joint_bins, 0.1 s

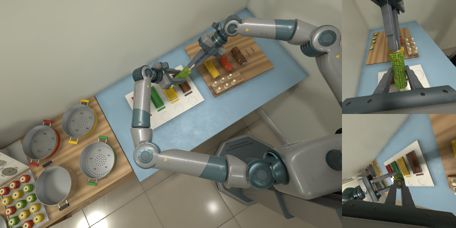R joints 106 -9 -103 56 -35 53 69, 631 323 231, -13 70 -71, -37 -69 -62, 14. L joints 95 69 -88 86 -49 76 -65, 619 386 180, 13 -69 -72, -98 -18 0, 45. Torso joints 617. Base. Camera 187 499 1086, 26 -1 -96, -27 -96 -7

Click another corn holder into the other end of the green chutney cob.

128 128 128 128 128 128 128 0 128 128 128 128 128 128 128 66 128 128 128 128
